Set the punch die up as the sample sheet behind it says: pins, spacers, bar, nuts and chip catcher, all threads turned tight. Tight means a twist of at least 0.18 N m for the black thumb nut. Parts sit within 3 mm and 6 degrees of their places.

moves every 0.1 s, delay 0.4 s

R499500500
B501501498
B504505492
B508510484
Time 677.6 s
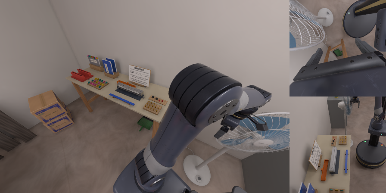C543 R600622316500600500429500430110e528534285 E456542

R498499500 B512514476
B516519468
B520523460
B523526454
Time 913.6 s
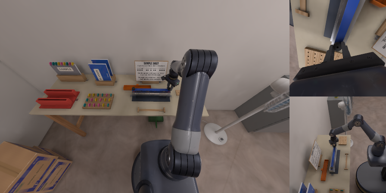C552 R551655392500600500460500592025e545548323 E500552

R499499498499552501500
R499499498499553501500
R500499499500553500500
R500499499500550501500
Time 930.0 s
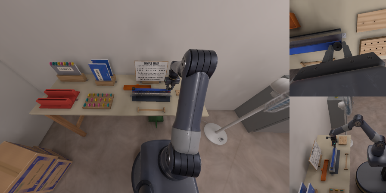C552 R551655391500600500600500510036e544548323 E500552

R501499499500472500500
R500499499500460500500
R500500499501453500500
R500500499501449500500
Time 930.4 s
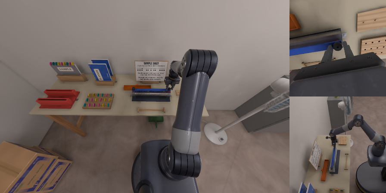C552 R551655391500600500598500518036e545548323 E500552

R501499499500447500500
R501499499500448500500
R500499499500448500500
R500499499500448500500
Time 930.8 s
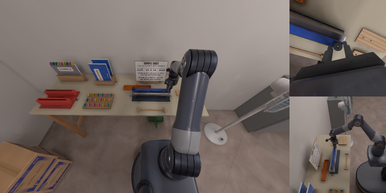C552 R551655391500600500566500575036e544548323 E500552

R500499500500448500500
R500500499500448501500
R500500499500448501500
R501499499500448500500
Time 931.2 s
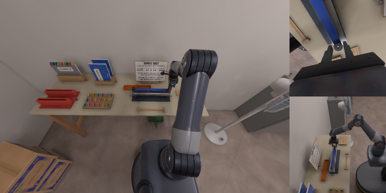C552 R551655391500600500494500600036e544548323 E500552

R501499499501447500500
R500499499501447500500
R500499499500448500500
R500499499500448500500
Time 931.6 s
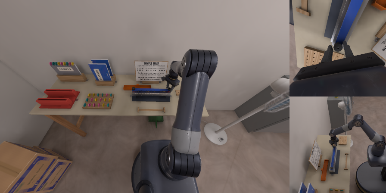C552 R551655391500600500425500567036e545548323 E500552

R500500499500448500500
R500499499500448500500
R500499499501448500500
R501499499501448500500
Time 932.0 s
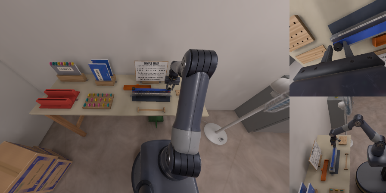C552 R551655391500600500400500494036e545548323 E500552

R501499499500448500500
R500500499500448500500
R500500499500448500500
R500499499500448500500
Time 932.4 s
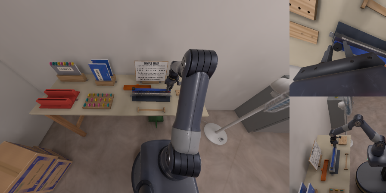C552 R551655391500600500434500425036e545548323 E500552

R500499500501448500500
R500499500501448500500
R500499499500447500500
R500499499500448500500
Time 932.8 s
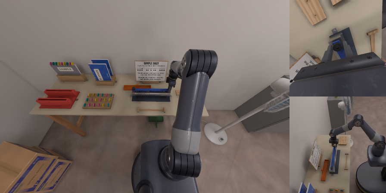C552 R551655391500600500505500400036e545548323 E500552

R501500499500450500500
R501500499500462500500
R500500499500476500500
R500499499501488501500
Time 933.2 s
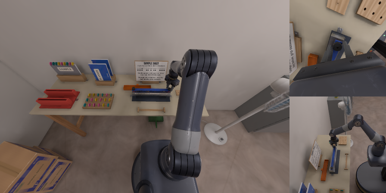C552 R551655391500600500574500433036e544548323 E500552

hold
R501499499500500500500
hold
hold
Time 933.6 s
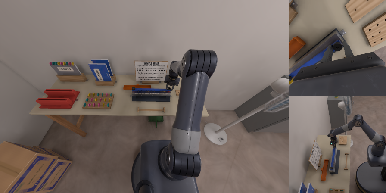C552 R551655391500600500595500468036e545548323 E500552

R500500499500500500481
hold
hold
hold
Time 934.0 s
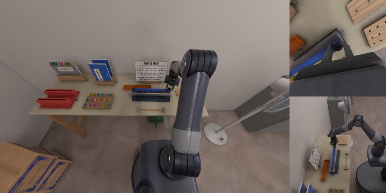C552 R551655391500600500595500469036e545548323 E500552

R501499499500502500500
R501499499500512500500
R501499499500522500500
R501499499500526500500
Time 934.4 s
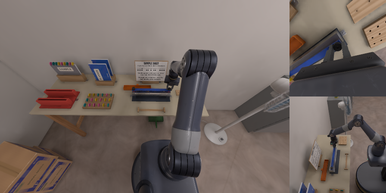C552 R551655391500600500595500469026e545548323 E500552

R501499499500527500500
R501499499500527500500
R501499499500527500500
R501499499500527500500
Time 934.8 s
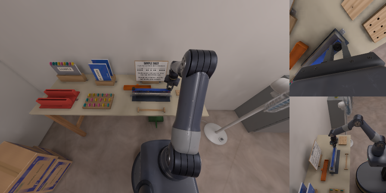C552 R551655391500600500583500445026e545548323 E500552

R501499499500527500500
R501499499500527500500
R501499499500527500500
R501499498500527500500
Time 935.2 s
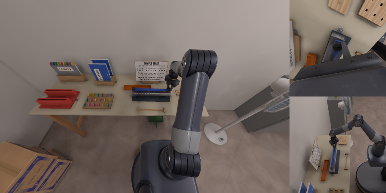C552 R551655392499600500555500416026e545548323 E500552

R502499498500527500500
R502498498499527500500
R502498498499527500500
R501498498500527500500
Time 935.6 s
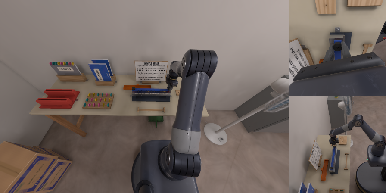C552 R551655392499600500518501402026e545548323 E500552

R501498498500527499500
R500499498499527500500
R500499498499526500500
R500499498499520500500
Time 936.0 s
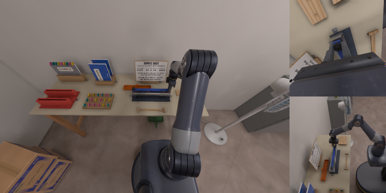C552 R551655391499600501478500403025e545548323 E500552

R500499499500498500500
hold
hold
hold
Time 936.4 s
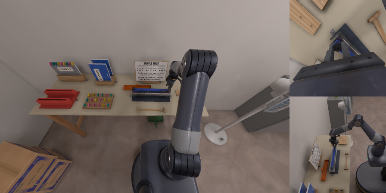C552 R551655392500600500445500416025e545548323 E500552

hold
R500499499500504500500
R500499499500509500500
R500499499500512500500
R500499499500512500500
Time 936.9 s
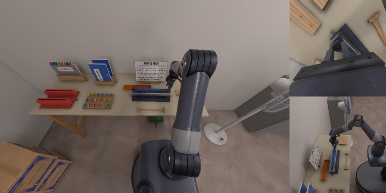C552 R551655392500600500451500413025e545548323 E500552

R500499499500508500500
hold
hold
R500499499500501500511
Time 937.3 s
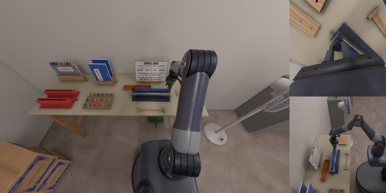C552 R551655392500600500440500420025e545548323 E500552

hold
hold
hold
hold
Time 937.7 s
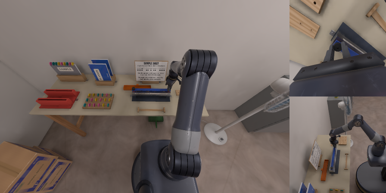C552 R551655392500600500438500422029e545548323 E500552

hold
R501492499
R500486499500500500504
R497485501500501500500
R493489503500503500500
R486494506501505500500
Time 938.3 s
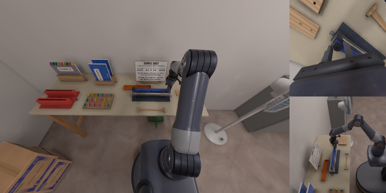C552 R551655392500600500437500422036e544548323 E500552

R478499509500508500500
R468503515500512500500
R460506519500515501500
R455508520500516501500
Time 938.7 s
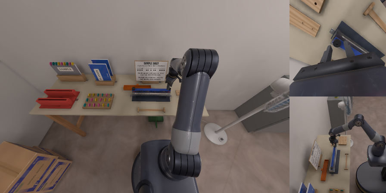C552 R549650393500600500435500424040e543547322 E500552

R455509521500516500500
R454509521500516500500
R455509521500516500500
R456509521500517500500
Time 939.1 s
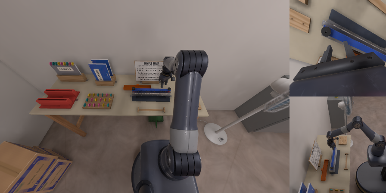C552 R534652400500600500422500437040e535552328 E500552

R456510521501517501500
R456510520501516501500
R455510520500516500500
R455510521500516500500
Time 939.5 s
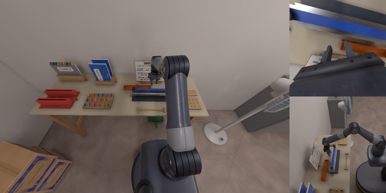C552 R514656409500600500409500458040e525563335 E500552

R457510520501516501500
R465511517501514501500
R474513512500510500500
R486514507500505500500
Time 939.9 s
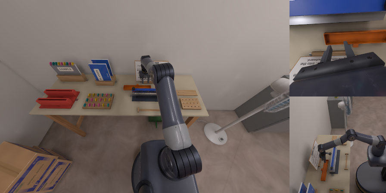C552 R495660418500600500402500482040e515579342 E500552

R494514503
R500508500
hold
hold
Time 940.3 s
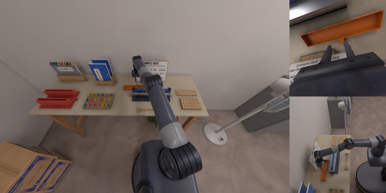C552 R480666425500600499400500500040e509600346 E500552

R501498500
hold
hold
hold
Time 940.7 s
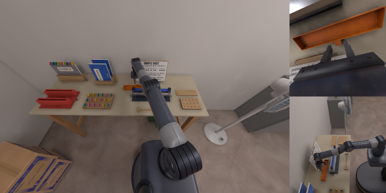C552 R480670425500600500400500500040e508602346 E500552

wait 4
R501503499500500500493
R501507498
R501512498
R500514499
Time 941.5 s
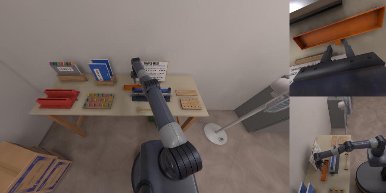C552 R480669426500600500400500500040e508602346 E500552

R500513499
R501508499
R501504499
hold
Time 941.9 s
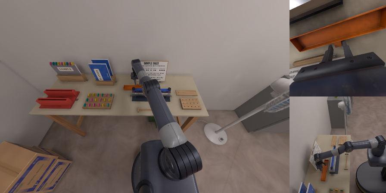C552 R480675425500600500400500500033e508605347 E500552

hold
R501498499500500500479
hold
hold
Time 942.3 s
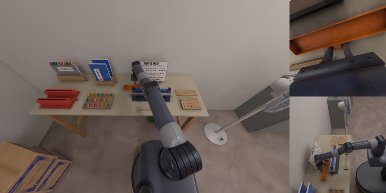C552 R480677425500600500400500500033e508606347 E500552

hold
hold
hold
R501491499
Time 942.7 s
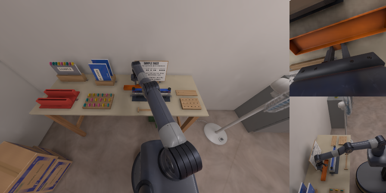C552 R480677425500600500400500500023e508607347 E500552

R501481499
R501467499
R501458498
R501454498
R502458497
R502468497500499501500
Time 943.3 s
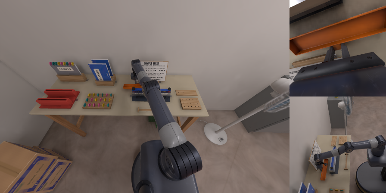C552 R480670425500600500400500500023e508603346 E500552

R503479496500497501500
R504487495500493500500
R504491493500490500500
R506491489500485500500
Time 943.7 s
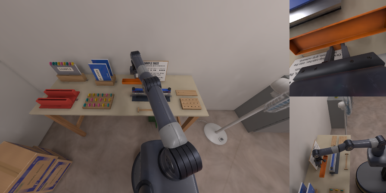C552 R480653425500600500400500500023e509595345 E500552

R508489485500480500500
R509490485500480500500
R508493486500481500500
R509495484500476500500
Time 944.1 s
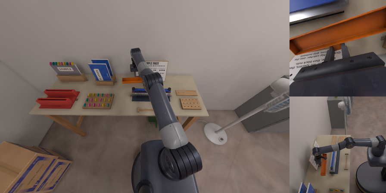C552 R481648422499600500401500484023e510585343 E500552

R512495480500469500500
R514496476500464500500
R514498474500462500500
R514499474500462500500
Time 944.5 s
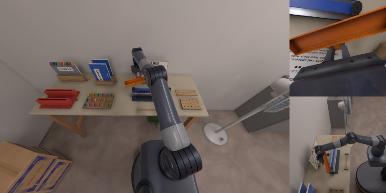C552 R485646416500600500412500453023e512572337 E500552

R515498474500462500500
R515498474500461500500
R515498475500461499500
R515499475500461499500
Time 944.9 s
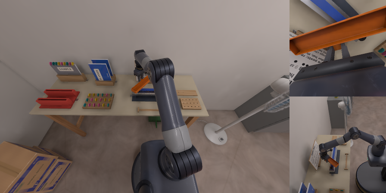C552 R491645406499600500450500414023e516559330 E500552

R515499474500462500500
R514499474500462500500
R514498474500462500500
R515498474500461500500
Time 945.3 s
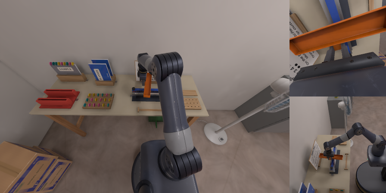C552 R497645395500600500506500400023e519550323 E500552

R515498474500461500500
R515499474500461500500
R514499474500462500500
R514500475500461500500
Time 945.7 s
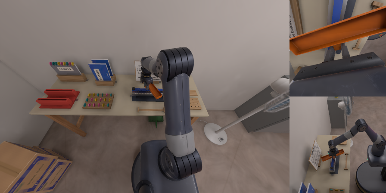C552 R503645384500600500559500420023e523542315 E500552

R513501478500463500500
R510503484500470500500
R506505489500479500500
R504510492500489499500
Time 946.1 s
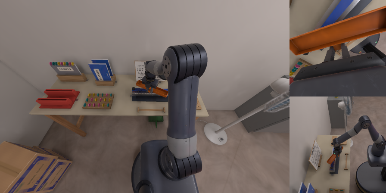C552 R509645373499600500594501466023e526537307 E500552

R504516493501496500500
R503523495
R502526498
R500528499
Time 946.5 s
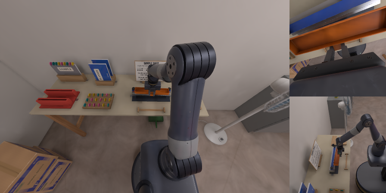C552 R512648368500600500600500498023e527536305 E500552

R500529499
R500529500
R501528500
R501523499
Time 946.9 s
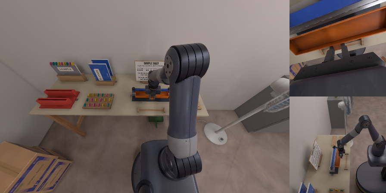C552 R513659367499600500600501499023e526539311 E500552

R501518499
R500510499
hold
hold
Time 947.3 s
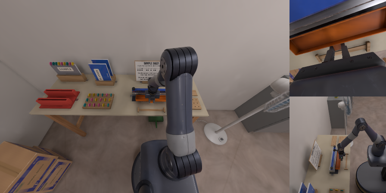C552 R513672367499600500600501499023e525545319 E500552

hold
hold
R501500500
R501502502
R501502503
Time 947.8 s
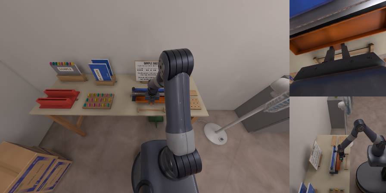C552 R512674367499600500600501499023e524547320 E500552

R500500504
R500499505
R501499505
R501500504
R501500504
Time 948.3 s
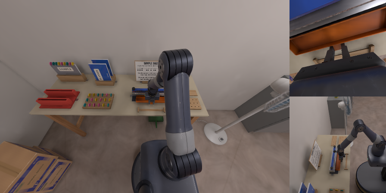C552 R513675368500600500600500499023e524548321 E500552

R500499505
R500499505
R501499505
R501499505
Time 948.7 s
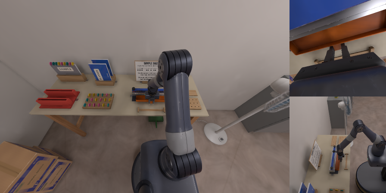C552 R513675370500600500600500499023e524548322 E500552

R501499505
R501499504
R501499504
R500499505
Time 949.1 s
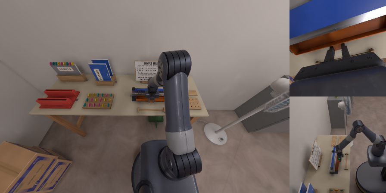C552 R513675373500600500600500499023e524549323 E500552

R500499505
R501499504
R501499504
R501499505
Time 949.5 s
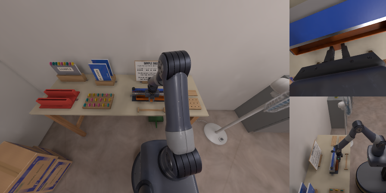C552 R513675375499600500600501499023e524550324 E500552

R500499505
R500499505
R501499504
R501500504
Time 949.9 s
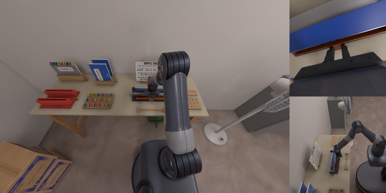C552 R513675377499600500600501499023e525551325 E500552

R501500504
R500499505
R500499504
hold
